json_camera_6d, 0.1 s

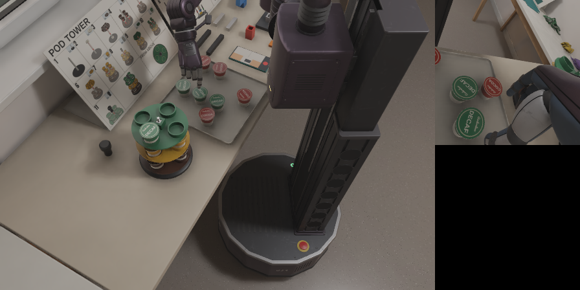R -65 -207 1186, 0 56 83, 26 80 -54, 39, tips 13 4 104, 13 75 105, 5 36 62, -8 34 56, -18 33 50. Base. Camera 999, 0 -55 -83
{"arm": {"position": [-0.065, -0.207, 1.186], "rotation": [0.966, -0.215, 0.140, 0.257, 0.799, -0.543], "gripper": 0.039, "thumb": [0.013, 0.004, 0.104], "index": [0.013, 0.075, 0.105], "middle": [0.005, 0.036, 0.062], "ring": [-0.008, 0.034, 0.056], "little": [-0.018, 0.033, 0.050]}, "base": [0.000, 0.000, 0.000]}

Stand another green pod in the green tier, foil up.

{"arm": {"position": [-0.059, -0.197, 1.225], "rotation": [0.969, -0.209, 0.135, 0.249, 0.804, -0.540], "gripper": 0.039, "thumb": [0.013, 0.003, 0.104], "index": [0.013, 0.075, 0.105], "middle": [0.005, 0.036, 0.062], "ring": [-0.008, 0.034, 0.056], "little": [-0.018, 0.033, 0.049]}, "base": [0.000, 0.000, 0.000]}
